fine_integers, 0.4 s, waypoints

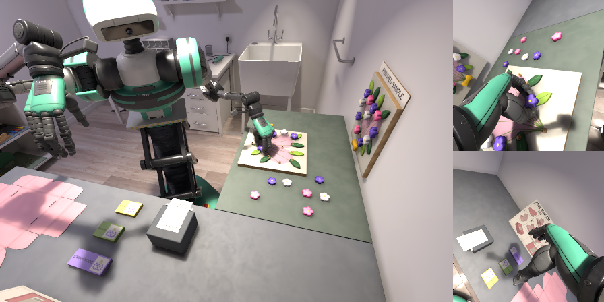R 487 -97 390, 0 0 -100, 100 0 0, 96, tips 15 -12 123, 21 106 124, 4 106 125, -13 107 122, -28 104 102. L 252 456 44, 0 -2 -100, -93 -36 1, 29, tips 15 -25 124, 23 -68 125, 6 -68 125, -10 -43 56, -22 -42 51. Base. Camera 961 198 667, -75 10 -65, 19 98 -7
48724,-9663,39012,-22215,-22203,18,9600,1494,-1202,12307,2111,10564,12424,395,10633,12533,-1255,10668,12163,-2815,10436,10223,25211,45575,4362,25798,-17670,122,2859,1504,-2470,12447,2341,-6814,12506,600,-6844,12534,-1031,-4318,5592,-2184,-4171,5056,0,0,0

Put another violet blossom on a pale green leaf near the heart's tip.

48735,-9604,39072,-22212,-22210,0,9600,1492,-1200,12307,2112,10562,12425,393,10631,12533,-1256,10666,12164,-2815,10434,10224,25231,45572,4168,25799,-17681,120,3097,1501,-2355,12444,2366,-7024,12492,600,-6933,12513,-1070,-4271,5559,-2073,-3998,5192,-3,-9,-5
